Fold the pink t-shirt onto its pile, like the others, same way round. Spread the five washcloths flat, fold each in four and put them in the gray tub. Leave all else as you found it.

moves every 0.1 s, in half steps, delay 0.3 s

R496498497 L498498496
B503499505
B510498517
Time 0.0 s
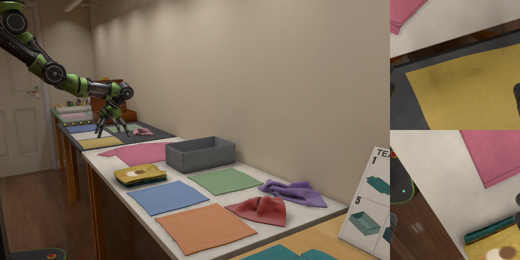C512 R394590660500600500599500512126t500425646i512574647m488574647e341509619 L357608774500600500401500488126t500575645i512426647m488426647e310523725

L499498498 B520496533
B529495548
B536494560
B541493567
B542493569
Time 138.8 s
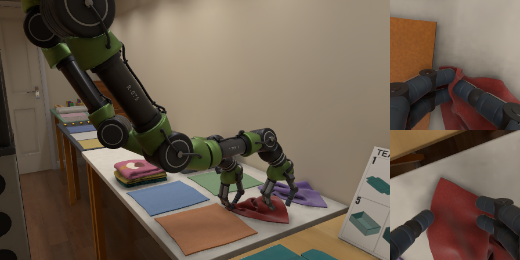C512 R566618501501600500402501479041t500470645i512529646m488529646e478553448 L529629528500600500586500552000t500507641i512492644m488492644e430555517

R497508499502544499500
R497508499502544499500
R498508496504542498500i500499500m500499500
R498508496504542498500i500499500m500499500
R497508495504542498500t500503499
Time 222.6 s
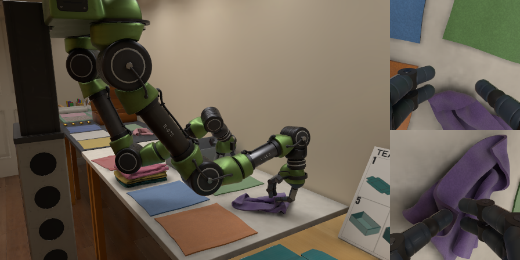C512 R568619518464584541445445563010t500487645i512513646m488513646e500580474 L527608552500600500579500561043t500531645i512470647m488471647e435588549

Rt500503499i500497499m500497499
Rt500510495i500491497m500491497
Rt500497502i500502501m500502501
Rt500503499i500498499m500498499
Rt500508497i500494498m500494498
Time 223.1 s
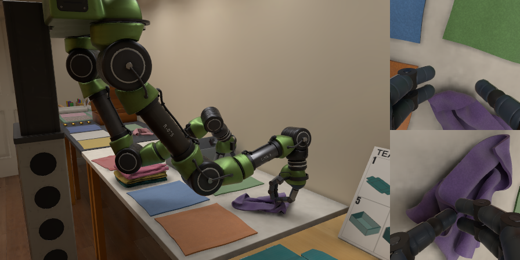C512 R568619517464584541445445563000t500494643i512508645m488508645e500580474 L527608552500600500579500561043t500531645i512470647m488471647e435588549

Rt500518489i500485493m500485493
Rt500523485i500481490m500480490
Ri500481490m500481490
hold
hold
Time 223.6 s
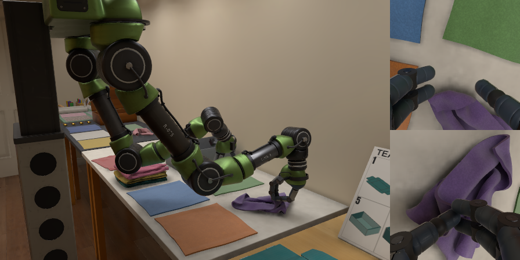C512 R568619517464584541445445563000t500499641i512504644m488504644e500580474 L527608552500600500579500561043t500531645i512470647m488471647e435588549

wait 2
Rt500515490i500486492m500486492
R496496500t500504498i500496498m500496498
R495494503t500486505i500511503m500511503
Rt500485506i500511504
R495498503t500481505i500515503m500515503
R496502502m500511502
R497506499
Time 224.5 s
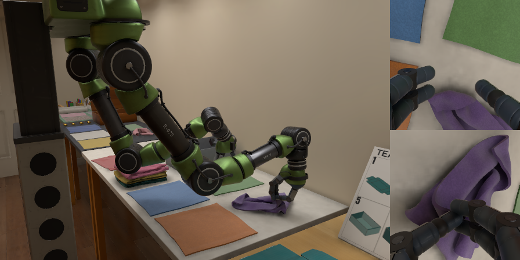C512 R568619518464584541445445563000t500493643i512508645m488508645e500580474 L527608552500600500579500561043t500531645i512470647m488471647e435588549

R499508498
R499508498
R499508498t500499500i500501500
R497506499
hold
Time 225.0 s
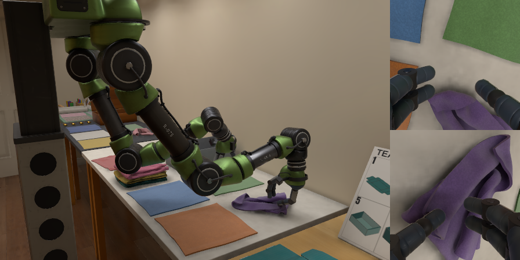C512 R568620518464584541445445563021t500481645i512518647m488518647e500580474 L527608552500600500579500561043t500531645i512470647m488471647e435588549

hold
hold
L507500496500498500500t500502500i500498500m500497500
L516502491t500504500i500496500m500495500
L524504485500496500500t500505500i500495500m500495500
L524506485
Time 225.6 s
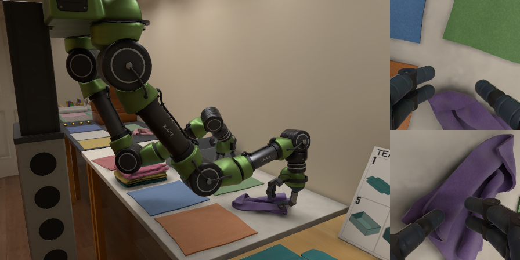C512 R568621517464584541445445563022t500480645i512519647m488518647e499580474 L527608552500600500579500561043t500531645i512470647m488471647e435588549

L524506485500496500500t500504500i500496500m500496500
L524504485499496498500t500504500i500496500m500496500
L524506485499496498500t500505500i500495500m500495500
L524506485499496498500
R498500501 L524504485500496500500t500504500i500495500m500495500
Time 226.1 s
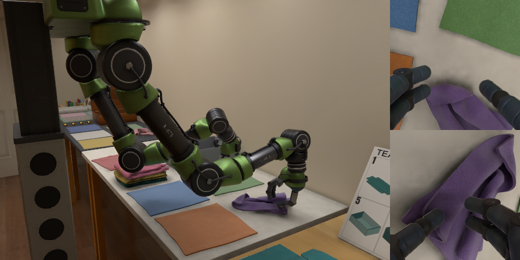C512 R568621517464584541445445563022t500480645i512519647m488518647e499580474 L532609549499600500578500563055t500537645i512465647m488465647e440586548

L524504485500496500500t500503500m500496500
L525504484500496500500t500505500i500495500m500495500
L524506485
L524506485499496498500t500505500i500495500m500495500
L525504487501496497500
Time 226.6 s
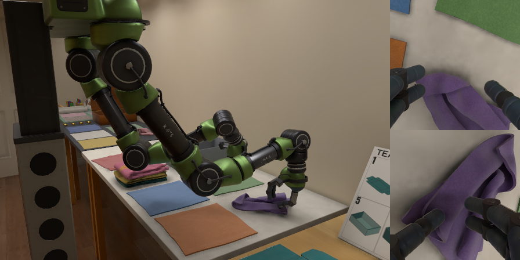C512 R568621518464584541445445563022t500480645i512519647m488518647e499580474 L538610546500600500576500565067t500542645i512459647m488459647e445584546

L525504487502496499500t500505500i500495500m500495500
L524504485500496500500m500496500
L524504485500496500500t500505500i500495500m500495500
L522506486499496498500
R497500499 L520510487
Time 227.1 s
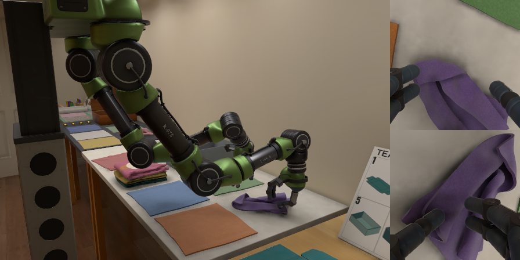C512 R568621518464584541445445563022t500480645i512519647m488518647e499580474 L544612543500600500574500567079t500549645i512452647m488452647e450581544

R497502499 L515516490
L511518492
R498502501 L512518493
R498502501 L512518493
R498502501 L511520492
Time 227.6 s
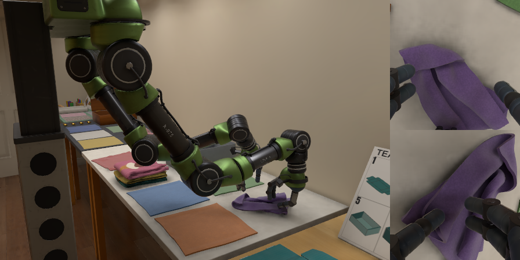C512 R568622517464584541445445563022t500480645i512519647m488518647e499580474 L549614540500600500573500569087t500553645i512449647m488449647e453579543

R498502501 L511520492
R496504502 L511520492
R496504500 L506518494
R496504500 L504516498
R497504499 L500516500
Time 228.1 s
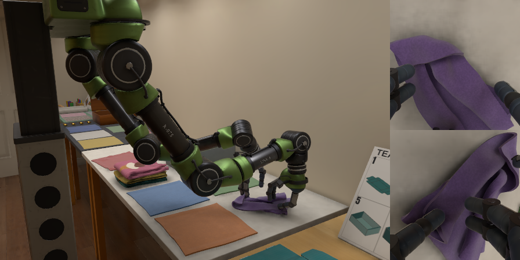C512 R568623517464584541445445563021t500480645i512519647m488518647e499580474 L552619538500600500573500569087t500553645i512449647m488449647e455577542

R498504501t500499501 L498516501
R498504501 L498516501
R498504501 L496516500
R498504501 L497516499
R496506502 L497516499
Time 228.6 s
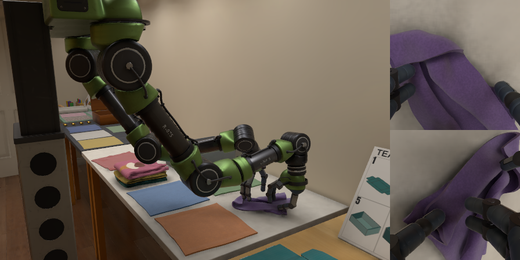C512 R568624517464584541445445563021t500481645i512519647m488518647e499580474 L553623538500600500573500569087t500553645i512449647m488449647e455577542

L498510501
hold
Rt500497501
hold
Rt500496501 Li500499500
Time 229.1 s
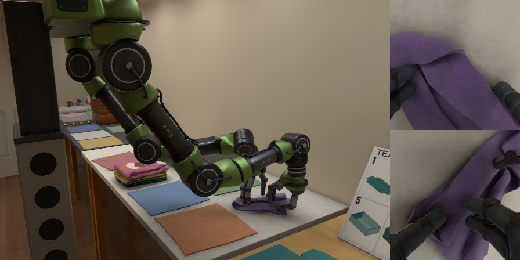C512 R568624517464584541445446563020t500481645i512519647m488518647e499580474 L553626537500600500573500569087t500553645i512449647m488449647e455577542

hold
R495502498t500495501m500501500
R491502491
R488502486t500494501i500501500
R486502483m500501500 Li500499499
R486502483t500493501m500501500
R485502481t500493501i500501500
R487504480t500492501i500501500m500501500
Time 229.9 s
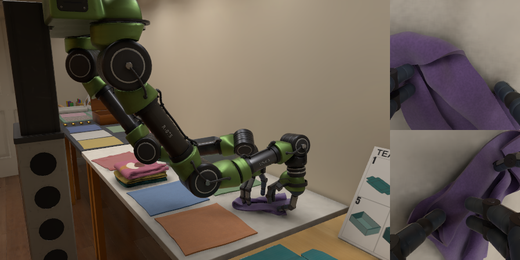C512 R567624516464584541445446563021t500481645i512519647m488519647e498581473 L553626538500600500573500569087t500553645i512448647m488448647e455577542

R487502480
R485504481t500492502i500502500m500502500
R482504480t500492502i500501500 Li500500501
R481506481t500491502i500502500
R480506479
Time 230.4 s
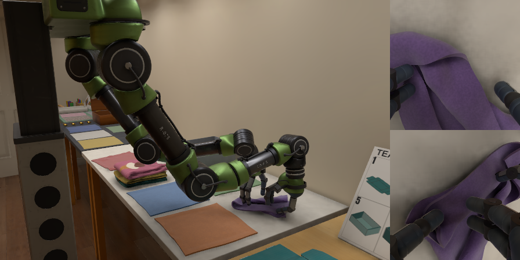C512 R565624512464584541445446563025t500478645i512521647m488520647e495583471 L553626538500600500573500569087t500553645i512448646m488448647e455577542

R480506479t500490502m500501500
R480506479t500489502
R481506481t500488502i500501500m500502500
R481508481t500488502
R478508480t500487502i500502500m500502500 Lm500499500
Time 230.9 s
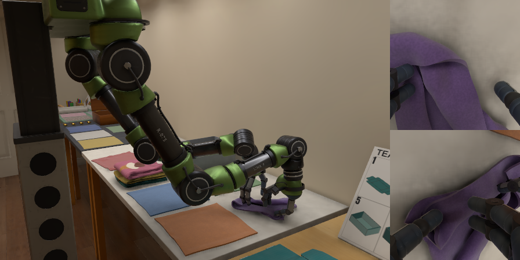C512 R562625508464584541445446563028t500478645i512523647m488522647e491585468 L553626538500600500573500569087t500553645i512448647m488448647e455577542

R476508481
R475508484t500486502i500502500m500502500 Lm500500499
R475508484t500486502 Lm500501500
R474508485t500485502i500502500 Li500501500
R474508487
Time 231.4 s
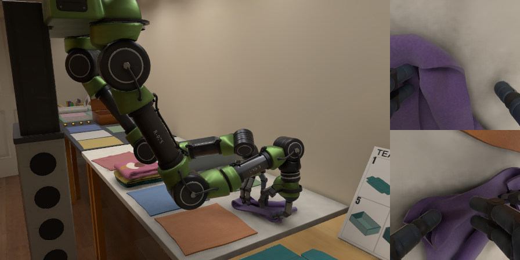C512 R559624505465584541444446563032t500475645i512524647m488524647e488587466 L553626538500600500573500569088t500553645i512448647m488447647e455577542

R474510487t500485502m500501500
R474510485t500485501
R477510487
R484510491
Rt500486502
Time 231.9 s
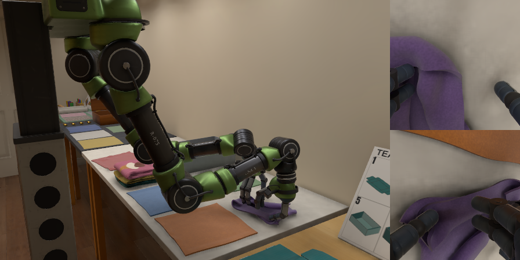C512 R555624502465584541444446563036t500473645i512526647m488526647e484589465 L553626538500600500573500569087t500553645i512448647m488448647e455577542

Rt500487502 Li500500499
hold
Rt500487503
R492508498t500486503i500502500m500502500 L498496501i500502500
R492492498 L498482501t500495500i500505501m500504500
R492474498t500485502 L498466501t500497500i500504501m500503500
R495456498m500501499 L499454498t500493500i500507500m500505500
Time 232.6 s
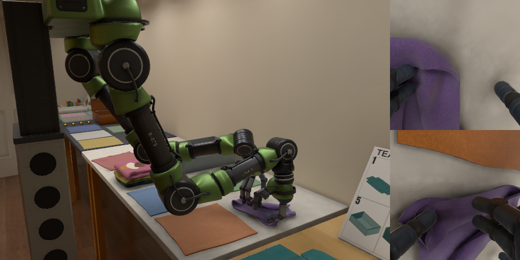C512 R553624501465584541444446563038t500471645i512526647m488526647e483589464 L553626538500600500573500569087t500553645i512448646m488448647e455577542

R500448500i500502499m500502499 L497450499500498500500t500484499i500513500m500512500
R514458504500498500500t500497500 L488460500499486498500t500496500i500503500m500503500
R528474510499496498500t500496498i500497499m500498499 L478472501495474496500t500491500i500507500m500508500
R537486514499494498500t500512497i500488498m500489498 L470484500494464494500t500506500i500496500m500498500
R541490516499492498500t500504498i500502500m500502500 L468488499493460492500t500503500i500498500m500500499
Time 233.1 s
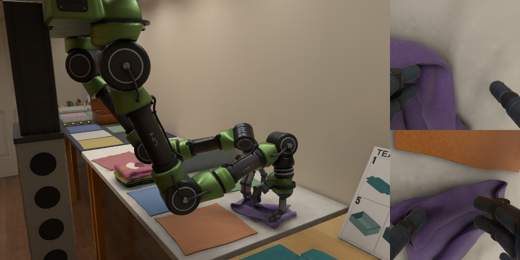C512 R553617500464584541445446563055t500457647i512529647m488529646e485588465 L553619538501600500572500569066t500541645i512458646m488456647e456577542

R543490516499492498500t500510500m500504501 L470488498494460494500m500499500
R543490516499492498500t500501500i500499501m500499501 L468488499494460494500t500499500i500501500m500501500
R543492516498494496500t500502500i500497500m500498500 L468486499494460494500
R543492516498494496500t500501500i500501500m500501500 L468486499495460491500t500497500i500503500m500503500
R543492516498494496500t500502500i500506500m500506500 L468488499495460491500t500493500i500505500m500506500
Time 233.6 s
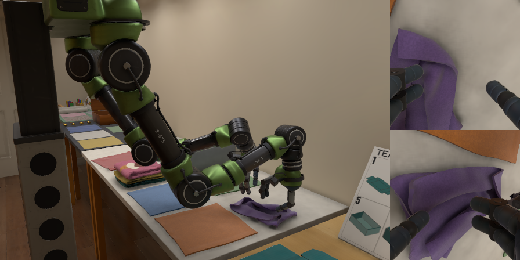C512 R561614503463585538441447561047t500464645i512528646m488528646e494584468 L547615537506600496551500586069t500544645i512457647m488457646e452579541

R543492516498492496500i500507500m500507500 L468488499494460494500t500497500i500503500m500503500
R543492516497492499500 L470486498494460494500t500493500i500505500m500505500
R544492515498492496500t500499500i500503500 L470486498494460494500t500486498i500511499m500511499
R543490516498494496500t500499500 L468488499494460494500t500497500i500502500m500502500
R540492515498494496500 L470488500494462494500t500503500
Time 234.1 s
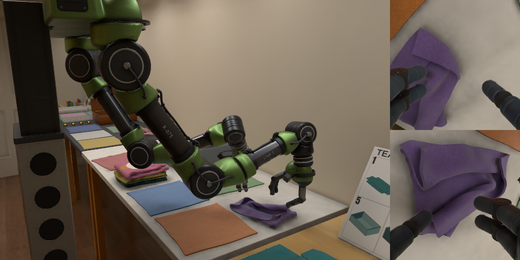C512 R571613506462586535437448558047t500466645i512531646m488531646e503579471 L541613537513599495523502597059t500538645i512461647m488462647e448581541

R526494511 L478492501497474495500
R513496507
hold
hold
hold
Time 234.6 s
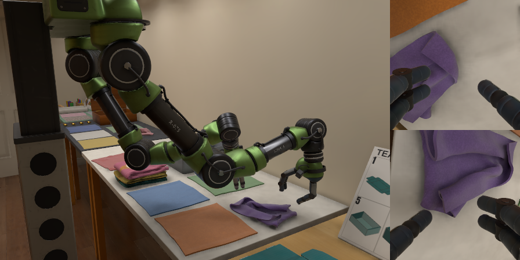C512 R579612509461586532434450556050t500466645i512532646m488533646e509573474 L536610537519598496498505600054t500536645i512464647m488465646e446583541

R495502503500488496500 L497502499496496500500t500498500i500502500m500502500
R494504506498474492500 L496508497494492501500t500492499i500506499m500506499
R493506508496466489500 L495512496494488501500t500496500i500504500m500503500
R491508509497464486500 L494514497494488501500t500486497i500511498m500511498
R491508509497464486500 L494514497491488500500t500498500i500502500m500502500
R491508509497462486500 L494514497491488500500t500490498i500508499m500508499
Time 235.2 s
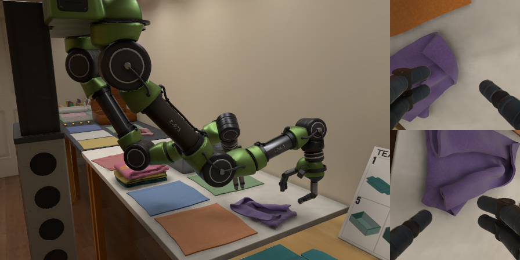C512 R579612510461588528428452550050t500466645i512533646m488533646e508574475 L535611536519598495494507600048t500532645i512467646m488467646e446583541

R491508509497462486500 L494514494491488500500t500504502i500499501m500499501
R491508509497464486500 L494514494493488499500t500502502i500501501m500501501
R491508509495464487500 L494514494493488499500i500499501m500499501
R491508509495464487500 L494514497494488501500t500499500i500502500m500502500
R490508507497464486500 L494514497492488502500t500494498i500504499m500503499
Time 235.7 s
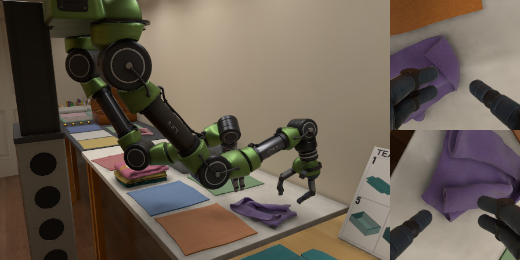C512 R578615511464592516413461529050t500466645i512533646m488533646e504577476 L535615535519598491485512598035t500526644i512474646m488474646e446583542

R490508507497464486500 L494514497491488500500t500497500i500503500m500503500
R489510508497462486500 L495514496491488500500t500494499i500504500m500504500
R491510509498462488500 L495514496493488499500t500488496i500510498m500510498
R491508509498464488500 L495514496493488499500t500499500i500501500m500501500
R491510509496466489500 L496516497493488499500t500492498i500507498m500507498
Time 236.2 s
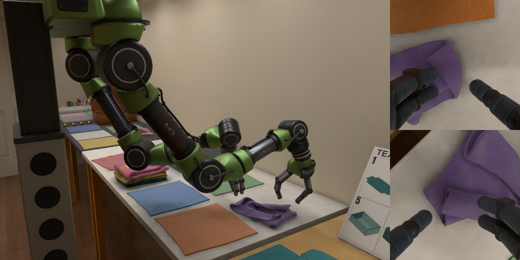C512 R577617513471596504404471505050t500466645i512533646m488533646e499580476 L534618534520597487476518596031t500524645i512476646m488476646e445583542

R492514507497476490500 L496518497t500506503i500497502m500497502
R495520503 L497520499i500498501m500498501
R496524500 L496522500498498501500
R497524499 L497524499
R498524501 L497524499
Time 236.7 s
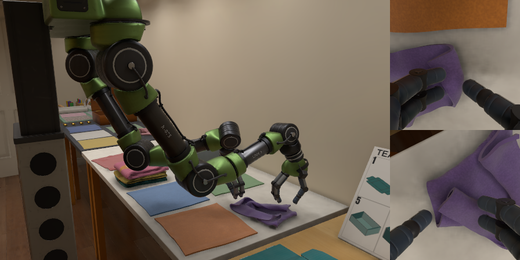C512 R576620514479598496404479482050t500466645i512533646m488533646e495582476 L534622533521596484469522593020t500518644i512481646m488481646e445584543

R498524501 L497524499
R498516501 L498516501
R497508499 L496508502
hold
hold
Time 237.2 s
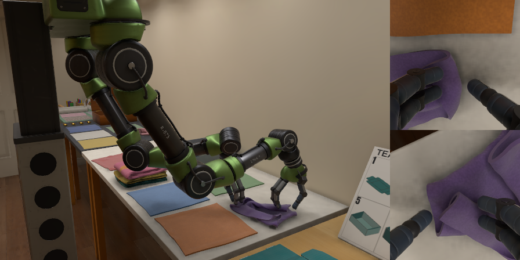C512 R576625514479598496404479482050t500466645i512533646m488533646e494583475 L533627533521596484468522592026t500523646i512479646m488479646e444584543

hold
R496498500t500503500i500498500m500498500 L499498498t500497499i500501500m500501500
Rt500510498i500493499m500493499 L500498496t500491497i500506498m500506498
R493498499t500502500i500499500m500499500 Lt500498500i500501500m500501500
R493498499t500511498i500491499m500491499 L499500494t500490497i500508498m500508498
R493498499t500501501i500498501m500498501 Lt500500501i500501501m500501501
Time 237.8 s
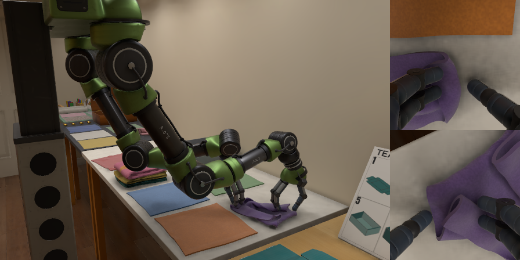C512 R576626514480598496404479482048t500467645i512532646m488532646e494583475 L533628533521596484468522592025t500521645i512479646m488479646e444584543

R493498499t500508498i500493499m500494499 L499498494t500498501i500503501m500503501
R493498499t500519493i500484496m500484496 L500498496t500500502i500502501m500502501
R493498499t500531486i500475491m500475491 L500498496t500498501i500504501m500504501
R493498499t500527488i500477492m500477492 L500498496t500496500i500505500m500504500
Rt500515494i500485495m500485495 L500498496t500495500i500505500m500505500
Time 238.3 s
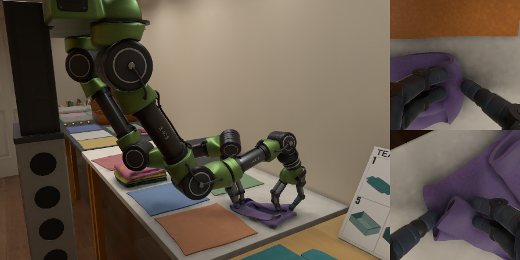C512 R575626514480598496404479482030t500477644i512524646m488525646e493583475 L534628532521596484468522592014t500515645i512484646m488484646e444584543

R494498501t500508499i500490498m500491498 L499498494t500495500i500506500m500505500
R494498501t500505500i500493499m500493499 Lt500495500i500505500m500505500
R493498499t500504500m500494499 L498500496t500495500i500506500m500505500
R493498499i500493498 L499500498t500495500i500506500m500505500
R493498499t500504499 Lt500495500i500507499m500506500
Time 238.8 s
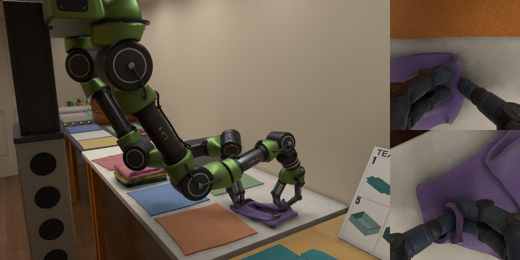C512 R574626514480598496404479482000t500495639i512511644m488511643e492584475 L534628530521596484468522592003t500510646i512490647m488490647e445583542

R493498499t500507498i500492497m500492497 Lt500494500i500507499m500506500
R493500499t500513494i500486494m500487495 Lt500497498i500505498m500506498
R493500499t500516491i500483492m500484493 Lt500483491i500515493m500514493
R493500499t500520488i500480490m500480491 Lt500472482i500524487m500523487
R493498499i500480490m500480490 Lt500467477i500529483m500526484
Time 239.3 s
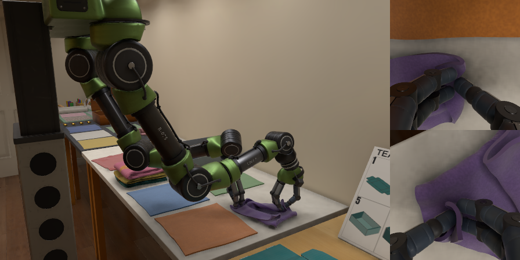C512 R573626513480598496404479482000t500494641i512510645m488510644e491584474 L534627530521596484468522592000t500507647i512494648m488493648e445583542

Rt500521487i500480490 Lt500471479
R493498499
Ri500480490 Lt500478484m500520488
Rm500480490 Lt500482487i500516490m500515491
Lt500483488
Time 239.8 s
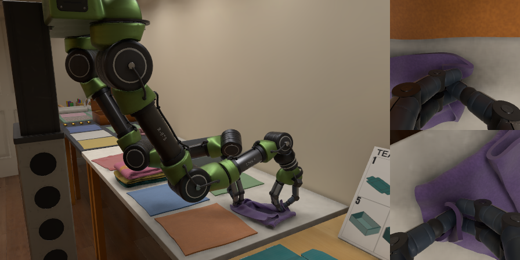C512 R572626513480598496404479482000t500495641i512509645m488509644e490585474 L534628530521596484468522592000t500495640i512504644m488504643e445583542

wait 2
R498488501 L498488501
R498478501 L498480501
R498470501 L498472501
R497470499 L498470501
R497468499 L498474501
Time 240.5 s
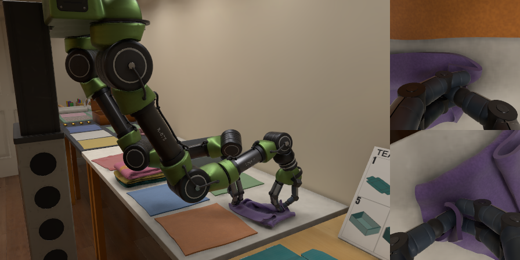C512 R571625513480598496404479482000t500495641i512509645m488509644e490585474 L534627530521597484468522592000t500492639i512507642m488506642e445583542

R498470501 L498482501
R498480501 L498488501
R498488501
hold
Lt500513507i500489505m500490505
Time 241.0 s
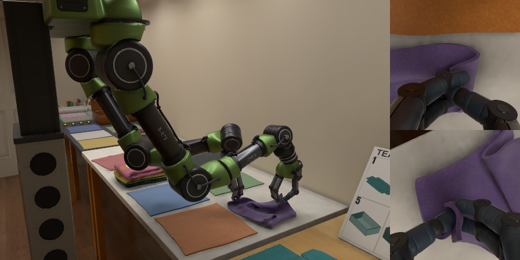C512 R571619513480598496404479482000t500495641i512509645m488509644e491584475 L534622530521596484468522592000t500492639i512507642m488506642e446583542

hold
hold
hold
Lt500511504i500491503m500492503
hold
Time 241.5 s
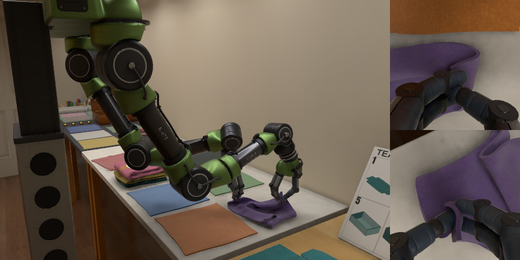C512 R572618513480598496404479482000t500495641i512509645m488509644e492584475 L534622530521596484468522592000t500495640i512504643m488504643e446583542

Li500491504m500491504
Li500491504m500492504
Lt500511504m500491504
hold
Lt500511504m500490505
Lt500510504m500491505
Li500490505m500490505
Lt500510503
Lt500497498i500501500m500500501
Lt500487491i500510495m500508495
Lt500480486i500515491m500514491
Li500515491
Li500514491
Lt500483488m500513492
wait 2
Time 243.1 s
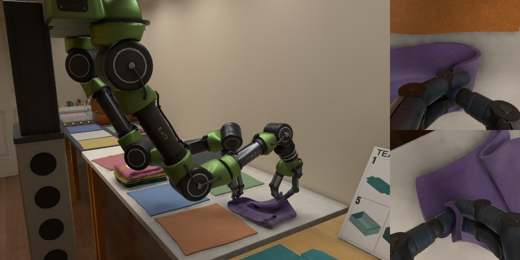C512 R572618513480598496404479482000t500495641i512509645m488509644e492584475 L534622530521596484468522592000t500493638i512508642m488507641e446583542

Lt500510506i500490505m500491505
R498496501 L498496501502504499500t500512506i500488505m500489505
R500482500502502495500 L504480507511512496500t500512505i500489505m500489505
R502466499502504487500 L510464515521520493500i500490504
R504456498504506482500 L513454520527524492500
R504454498504506482500 L514450522531526490500t500494497i500504499m500503499
R504454498504506482500i500480490 L514450522532528492500t500484490i500513493m500512494
R504454500504506482500 L514450522532528492500t500480485i500517489m500516490
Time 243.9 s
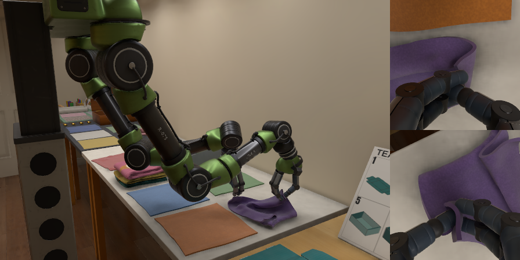C512 R572614513485599497403485484000t500495641i512509645m488509644e490585474 L536617532522597491478514597000t500496640i512505643m488505643e446582541

R504452500504506482500 L514450522532528492500t500512506i500489505m500490505
R504454500504506482500 L512450523531526490500t500513506i500488505
R504454498504506482500 L514450522531526490500m500489505
R504454500505506484500 L514450522529528491500t500511504
R507450501507506483500 L520448523525530496500i500489505
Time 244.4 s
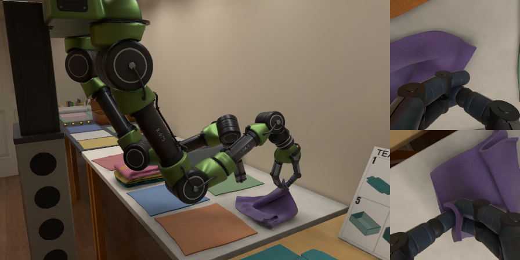C512 R574605513498600501401499488000t500495641i512508645m488509644e488586474 L540607537528596508498492600000t500495640i512505644m488505643e446582539

R511448503508506485500 L526448527520530498500m500489505
R515448506508508486500 L531446528514530501500t500510503i500489505m500489505
R516448505508508486500 L533446527513530502500
R516448505508508486500 L532444526514532504500t500510503
R514448504508508486500 L532444526514532504500
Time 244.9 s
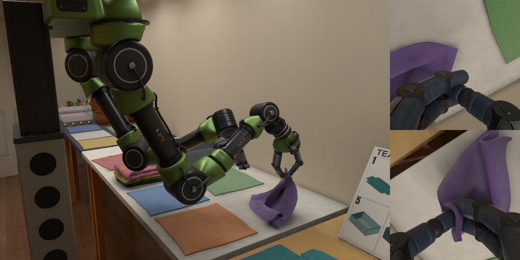C512 R577594513510599506401511493000t500495641i512507644m488509644e488586474 L545596543534592518519475595000t500496640i512506643m488505643e446582539

R515448506508508486500 L530446527513532502500t500509503i500489506m500489506
R515446506508508486500t500521487 L531446528513530502500
R515448506508508486500 L531446528513530502500t500509502i500488506
R515448506508506486500 L533444527514530501500
R515448506509506488500m500480490 L532444526514532501500
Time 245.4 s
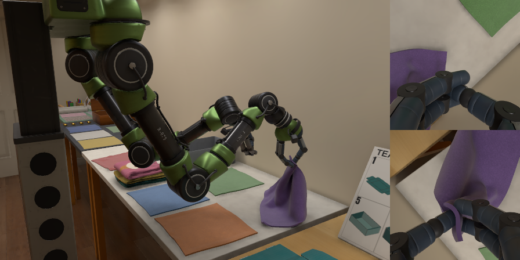C512 R581583514521597511402521500000t500495641i512507644m488509644e491584475 L553584548535592519542467585000t500498639i512507643m488507642e451579540

R517450507508506489500 L533448527513530502500i500487506m500487506
R527458512508506489500 L540456528510526501500t500508502
R537466518506504490500 L546466530510520501500
R544472522504504491500 L550472530509516500500t500508502
R545474523504502491500 L553476530509514500500t500508502
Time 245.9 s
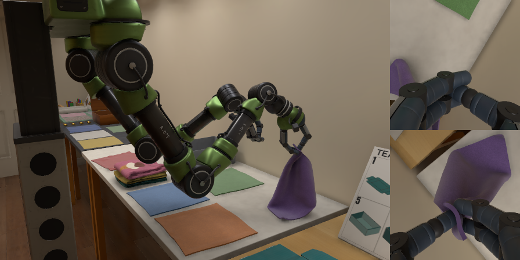C512 R585573516530594516405529506000t500495641i512507644m488508644e494582477 L561573554537591519560461570000t500499639i512508642m488508642e457576543

R546474525504502491500 L553474530508514498500
R546476525507502492500 L553476530508516498500t500508502
R545474523507502492500 L553474530508516498500t500509502
R545476523507502492500 L553474530509516500500
R545474523504502491500 L552474529507514501500
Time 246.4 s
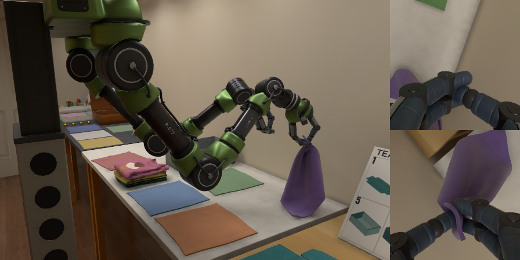C512 R596568521536592519407535509000t500495641i512507644m488508644e500578481 L572568561539590521567457560000t500500638i512509641m488509641e465570546

R542476523504502491500 L549476528506514499500t500508502
R527482517503502494500 L533484519
hold
hold
hold
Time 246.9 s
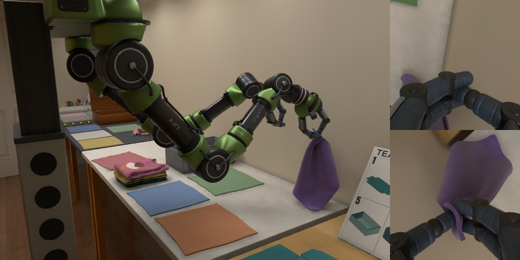C512 R606563526541589521409539512000t500495641i512507644m488508644e506573483 L584563567541589521573454550000t500501637i512510641m488510641e472563549

hold
hold
hold
hold
hold
